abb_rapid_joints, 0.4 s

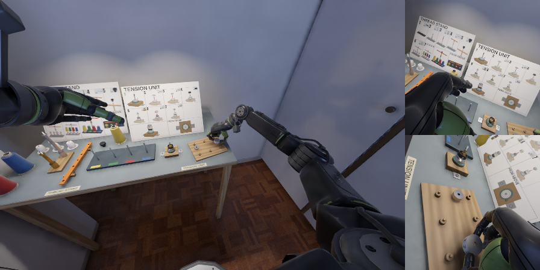R joints 62 43 -54 65 91 -67 -44, 600 -273 25, 1 2 -100, 58 81 2, 15, tips 17 25 106, 17 67 108, 7 45 64, -10 42 58, -21 41 52. L joints 93 47 -53 126 65 -92 120, 464 103 349, 35 -66 -66, -87 -50 4, 96, tips 15 12 123, 21 -106 124, 4 -106 125, -13 -107 122, -28 -104 102. Torso joints 362. Camera 104 -27 522, 73 -24 -63, -31 -95 0
T_ROB_R: MoveAbsJ [62.5,43.4,-54.2,65.4,91.3,-66.6,-44.3], vmax, fine, tool0;
T_ROB_R: g_MoveTo 15.5;
T_ROB_R: Set_thumb [17.0,25.3,106.4];
T_ROB_R: Set_index [17.2,67.0,107.8];
T_ROB_R: Set_middle [6.6,44.6,64.1];
T_ROB_R: Set_ring [-10.3,41.8,57.8];
T_ROB_R: Set_little [-21.3,40.9,52.4];
T_ROB_L: MoveAbsJ [92.9,46.7,-53.4,126.3,65.1,-92.0,119.9], vmax, fine, tool0;
T_ROB_L: g_MoveTo 96.0;
T_ROB_L: Set_thumb [15.0,12.0,123.1];
T_ROB_L: Set_index [21.1,-105.6,124.2];
T_ROB_L: Set_middle [4.0,-106.2,125.3];
T_ROB_L: Set_ring [-12.6,-106.9,121.5];
T_ROB_L: Set_little [-28.2,-104.4,102.2];
Set_torso [362.2];

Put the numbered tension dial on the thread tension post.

T_ROB_R: MoveAbsJ [60.4,42.3,-49.9,65.5,97.1,-56.3,-45.0], vmax, fine, tool0;
T_ROB_R: g_MoveTo 0.3;
T_ROB_R: Set_thumb [16.8,27.3,105.1];
T_ROB_R: Set_index [18.3,62.4,105.7];
T_ROB_R: Set_middle [6.6,44.7,64.1];
T_ROB_R: Set_ring [-10.6,42.0,57.4];
T_ROB_R: Set_little [-20.8,40.9,52.3];
T_ROB_L: MoveAbsJ [92.9,46.8,-53.4,126.3,65.0,-92.0,119.9], vmax, fine, tool0;
